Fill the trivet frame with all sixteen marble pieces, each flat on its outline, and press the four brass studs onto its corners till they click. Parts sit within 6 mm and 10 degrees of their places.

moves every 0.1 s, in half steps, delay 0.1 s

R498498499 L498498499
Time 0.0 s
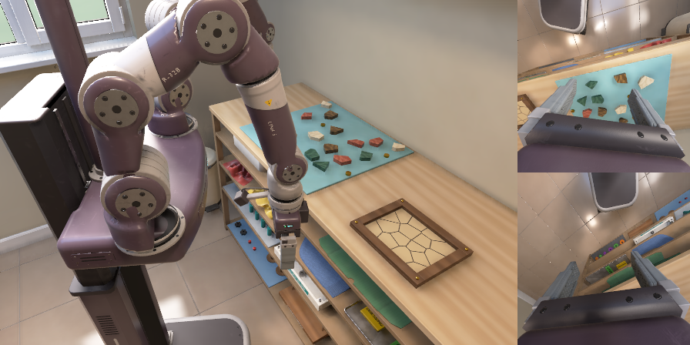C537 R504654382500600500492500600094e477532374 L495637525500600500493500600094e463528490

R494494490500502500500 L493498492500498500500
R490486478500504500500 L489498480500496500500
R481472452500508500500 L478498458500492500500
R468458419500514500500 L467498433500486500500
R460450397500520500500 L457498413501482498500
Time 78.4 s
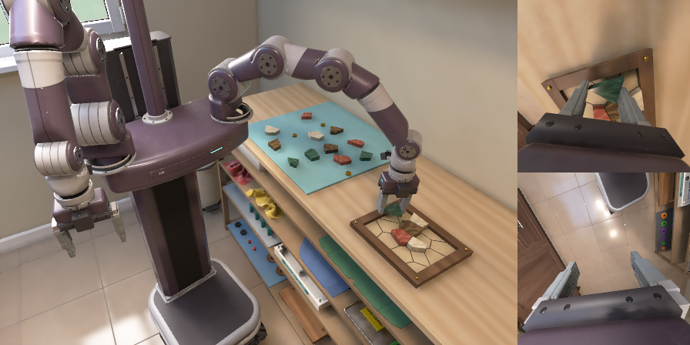C537 R403649381500600500592500539094e398531416 L588689444500600500600500501054e539585464

L499508502
L499508502
L497508501
L497510501
L499508502
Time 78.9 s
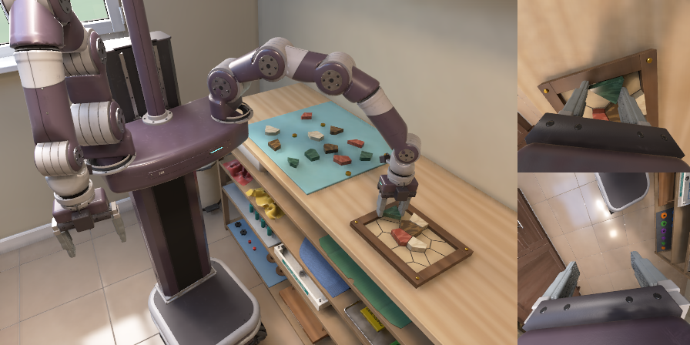C537 R403649381500600500592500539094e398531416 L588692444500600500600500501054e540587464

L499506502
L497504501
L497502501
hold
hold
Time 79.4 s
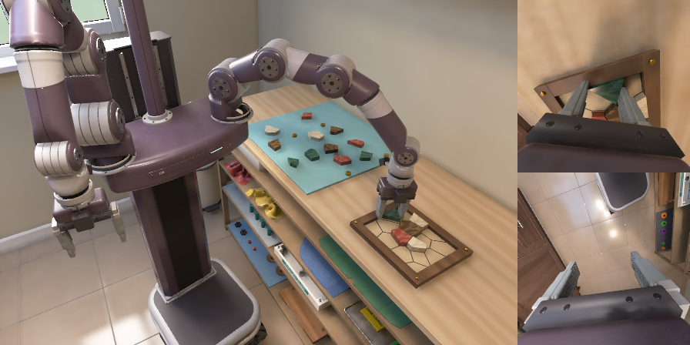C537 R403649381500600500592500539094e398531416 L588693444500600500600500501054e540588464

L497498501500502500505
hold
hold
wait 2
L499488502
L499474502500498500517
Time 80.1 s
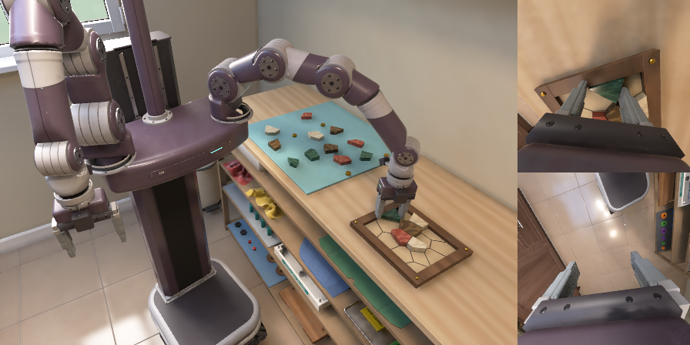C537 R403649381500600500592500539094e398531416 L588693444500600500600500500059e540588464

L492458509500492500500
L485446522500486500500
L471448550500470500500
L458460577500450500500
L448476595502440501500
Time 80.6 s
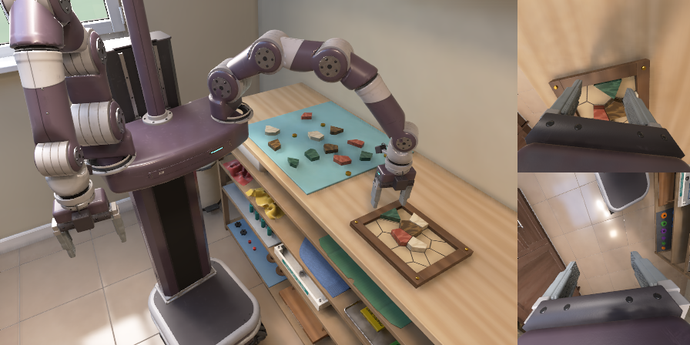C537 R403649381500600500592500539094e398531416 L584682452501600499598499518076e536573470

L443492601501436503500
L443500603501432503500
L442500605501432503500
L442500605502432501500
L441500604502432501500
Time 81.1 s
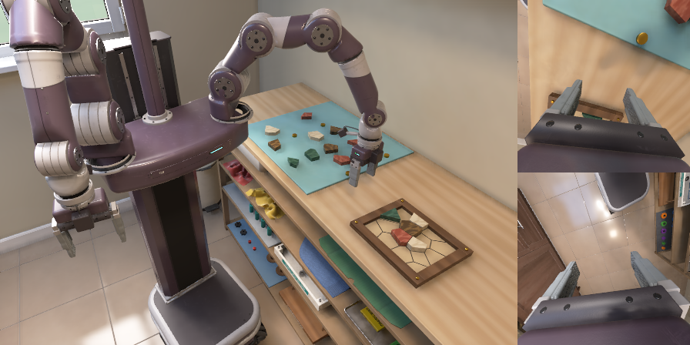C537 R403649381500600500592500539094e398531416 L569680478500600499570500571076e531562486

L441498604502432501500
L441498607502432501500
L442500605502432501500
L442502605502430501500
L443508603502432501500
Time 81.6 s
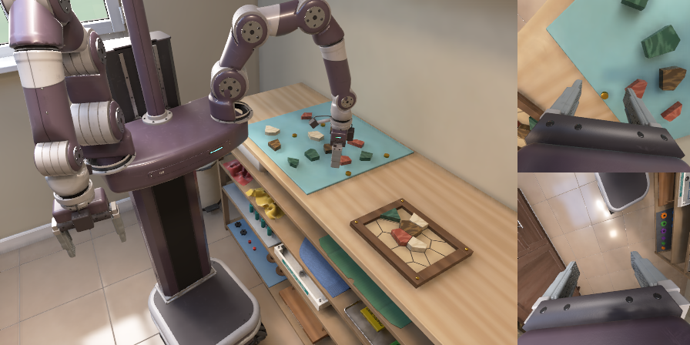C537 R403649381500600500592500539094e398531416 L554680506501600500514500599076e525558504

L444516602502434501500
L450522587502444501500
L461526568502456501500
L477522540502474501500
L490516517502488501500
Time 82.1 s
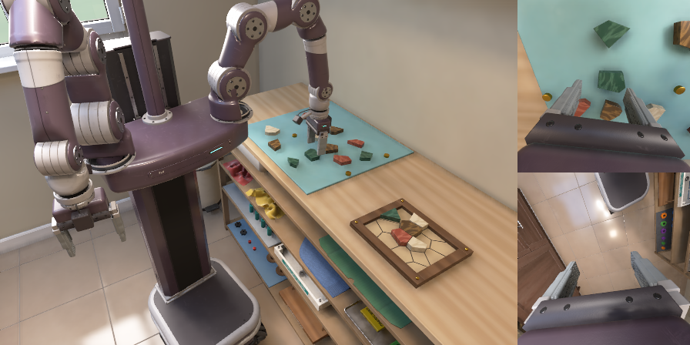C537 R403649382500600500592500539094e398531416 L541685528500600499464501593076e521561519

L495510504
hold
hold
hold
L499506502
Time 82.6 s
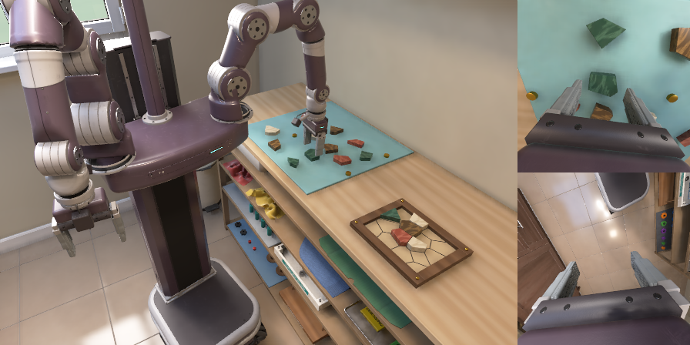C537 R403649381500600500592500539094e398531416 L541687529500600500461500592076e522563520

L499516502
L498522499
L498522499
L498518499
L500510500
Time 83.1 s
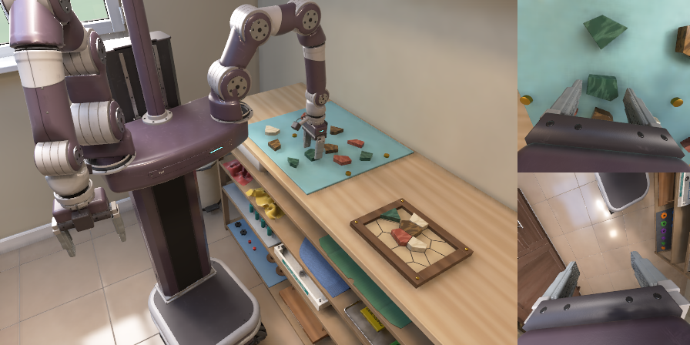C537 R403649381500600500592500539094e398531416 L541692529500600500461500592076e524567521

L500504500
L498502499
hold
hold
L498498499500500500480
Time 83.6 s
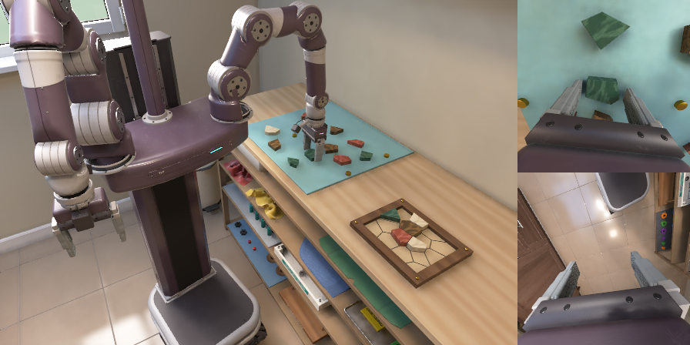C537 R403649381500600500592500539094e398531416 L541694530500600500461500592076e525568521

hold
hold
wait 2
L500498500500500500495
hold
L498496499
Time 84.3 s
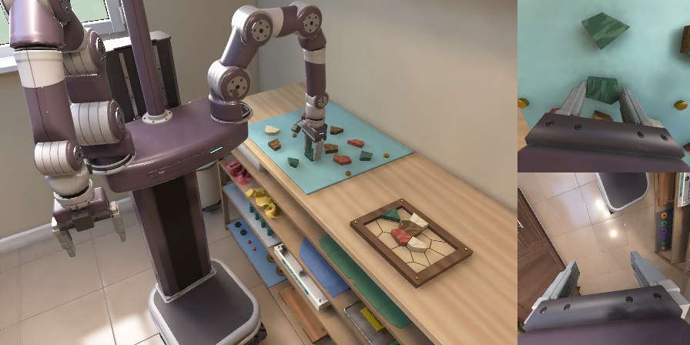C537 R403649381500600500592500539094e398531416 L541694530500600500461500592060e525568521

L498490499
L498482499
L498476499
L498474499
L498476499
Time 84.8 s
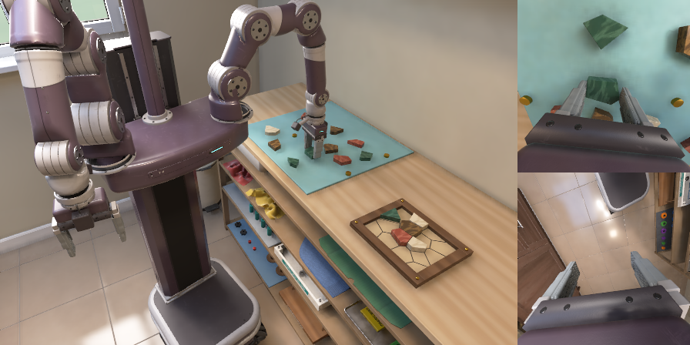C537 R403649381500600500592500539094e398531416 L541690529500600500461500592060e523564520

L500484500
hold
L498496499
hold
hold
